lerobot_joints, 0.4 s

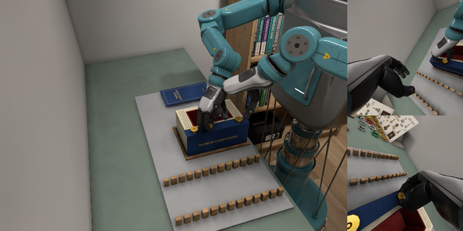R joints 80 14 -89 98 44 -68 59, 480 53 128, 0 0 -100, 86 51 0, 15, tips 12 30 124, 25 60 125, 8 61 125. L joints 113 62 -92 115 85 -66 31, 483 228 311, 0 0 -100, -90 43 0, 35, tips 16 -22 124, 24 -72 126, 7 -72 125. Torso joints 359. Base. Camera 756 698 748, -18 -75 -64, -96 28 -5
{"right_j1.pos": 79.9, "right_j2.pos": 14.4, "right_j3.pos": -88.6, "right_j4.pos": 98.3, "right_j5.pos": 43.9, "right_j6.pos": -68.4, "right_j7.pos": 59.1, "right_grip.pos": 16, "right_thumb_x.pos": 12.4, "right_thumb_y.pos": 30.2, "right_thumb_z.pos": 123.7, "right_index_x.pos": 24.9, "right_index_y.pos": 60.2, "right_index_z.pos": 125.2, "right_middle_x.pos": 7.7, "right_middle_y.pos": 60.9, "right_middle_z.pos": 125.0, "left_j1.pos": 112.6, "left_j2.pos": 61.9, "left_j3.pos": -92.2, "left_j4.pos": 115.1, "left_j5.pos": 84.9, "left_j6.pos": -66.0, "left_j7.pos": 31.3, "left_grip.pos": 37, "left_thumb_x.pos": 15.5, "left_thumb_y.pos": -21.7, "left_thumb_z.pos": 124.3, "left_index_x.pos": 23.8, "left_index_y.pos": -71.6, "left_index_z.pos": 125.7, "left_middle_x.pos": 6.6, "left_middle_y.pos": -72.0, "left_middle_z.pos": 125.4, "t1.pos": 359.4, "forward.pos": 0.0, "left.pos": 0.0, "turn_left.pos": 0.0}

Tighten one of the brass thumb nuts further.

{"right_j1.pos": 79.5, "right_j2.pos": 13.6, "right_j3.pos": -88.5, "right_j4.pos": 98.5, "right_j5.pos": 42.2, "right_j6.pos": -70.6, "right_j7.pos": 62.6, "right_grip.pos": 0, "right_thumb_x.pos": 23.6, "right_thumb_y.pos": 61.2, "right_thumb_z.pos": 110.8, "right_index_x.pos": 21.3, "right_index_y.pos": 46.7, "right_index_z.pos": 120.2, "right_middle_x.pos": 5.6, "right_middle_y.pos": 44.3, "right_middle_z.pos": 116.8, "left_j1.pos": 112.6, "left_j2.pos": 61.9, "left_j3.pos": -92.2, "left_j4.pos": 115.1, "left_j5.pos": 84.9, "left_j6.pos": -65.9, "left_j7.pos": 31.2, "left_grip.pos": 37, "left_thumb_x.pos": 15.3, "left_thumb_y.pos": -21.4, "left_thumb_z.pos": 124.3, "left_index_x.pos": 23.8, "left_index_y.pos": -71.5, "left_index_z.pos": 125.7, "left_middle_x.pos": 6.6, "left_middle_y.pos": -72.0, "left_middle_z.pos": 125.4, "t1.pos": 359.4, "forward.pos": 0.0, "left.pos": 0.0, "turn_left.pos": 0.0}
